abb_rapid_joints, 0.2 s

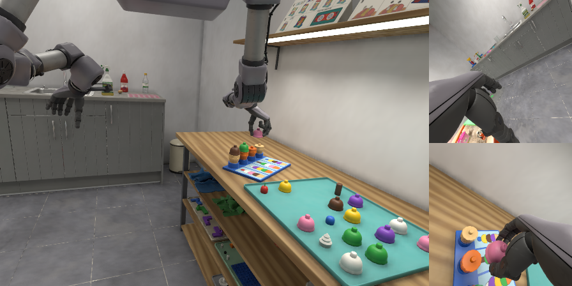R joints 15 8 67 -30 -83 93, 477 -443 937, 0 0 -100, -1 -100 0, 41, tips 14 16 124, 23 73 125, 5 71 125, -12 41 59, -27 39 54. L joints -30 23 132 157 76 -125, 312 333 1008, 9 22 -97, -76 -61 -21, 96, tips 15 12 123, 26 -105 124, 5 -106 125, -16 -106 122, -40 -102 103. Torso joints 662. Base. Camera -678 14 1211, 94 -20 -27, -19 -98 8
T_ROB_R: MoveAbsJ [15.3,7.6,67.3,-30.0,-82.7,92.5], vmax, fine, tool0;
T_ROB_R: g_MoveTo 41.1;
T_ROB_R: Set_thumb [13.8,16.0,124.1];
T_ROB_R: Set_index [22.8,72.6,125.5];
T_ROB_R: Set_middle [5.0,71.5,125.1];
T_ROB_R: Set_ring [-11.5,41.0,59.4];
T_ROB_R: Set_little [-27.4,38.7,54.3];
T_ROB_L: MoveAbsJ [-29.7,22.8,132.4,156.8,75.7,-125.5], vmax, fine, tool0;
T_ROB_L: g_MoveTo 96.0;
T_ROB_L: Set_thumb [15.0,12.0,123.1];
T_ROB_L: Set_index [25.9,-105.4,124.4];
T_ROB_L: Set_middle [5.0,-106.2,125.3];
T_ROB_L: Set_ring [-16.1,-106.3,121.7];
T_ROB_L: Set_little [-39.7,-102.0,103.2];
Set_torso [661.9];
Set_base [0.0,0.0,0.0];

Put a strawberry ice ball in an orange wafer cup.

T_ROB_R: MoveAbsJ [19.3,6.2,60.9,-31.3,-80.5,93.7], vmax, fine, tool0;
T_ROB_R: g_MoveTo 26.2;
T_ROB_R: Set_thumb [15.8,22.0,124.1];
T_ROB_R: Set_index [22.9,70.0,124.8];
T_ROB_R: Set_middle [5.0,68.2,124.2];
T_ROB_R: Set_ring [-11.5,41.0,59.3];
T_ROB_R: Set_little [-27.1,38.8,54.3];
T_ROB_L: MoveAbsJ [-29.7,22.9,132.5,156.9,75.7,-125.4], vmax, fine, tool0;
Set_base [0.1,0.1,0.0];
